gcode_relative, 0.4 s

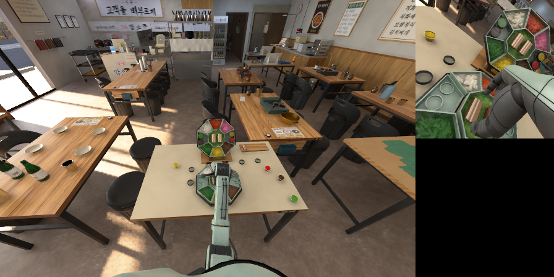R 555 349 897, 0 0 -100, 77 64 0, 45, tips 20 12 149, 20 100 150, 8 52 90, -14 49 79. Base. Head 38 40. Camera 97 52 1684, 60 47 -64, 61 -79 0

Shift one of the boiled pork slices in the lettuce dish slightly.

G91 G1 X3.1 Y-1.5 Z-26.0 A-0.4 B-0.3 C-0.5 S43.6
M100 (thumb) 0.1 -0.7 0.0
M100 (index) -0.1 -0.7 0.3
M100 (middle) 0.0 -0.3 0.1
M100 (ring) 0.0 -0.2 1.2
